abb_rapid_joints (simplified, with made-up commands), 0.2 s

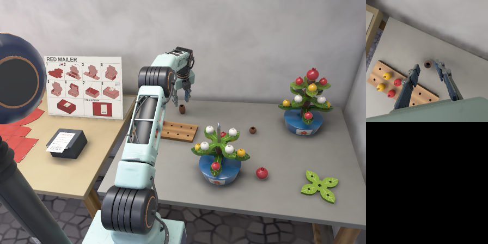R joints 0 61 -1 50 13 56 -46, 765 53 85, 23 18 -96, 64 -77 1, 48. Torso joints 288. Base. Camera -312 -261 890, 73 22 -64, 20 -97 -10
MoveAbsJ [-0.5,60.9,-0.6,50.5,13.2,55.5,-45.5], v10, fine, tool0;
g_MoveTo 48.0;
Set_torso [287.7];
Set_base [0.0,0.0,0.0];

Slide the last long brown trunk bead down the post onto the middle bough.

MoveAbsJ [-0.5,62.3,-0.5,50.0,13.2,54.6,-45.7], v80, fine, tool0;
Set_base [-0.2,-0.1,0.0];
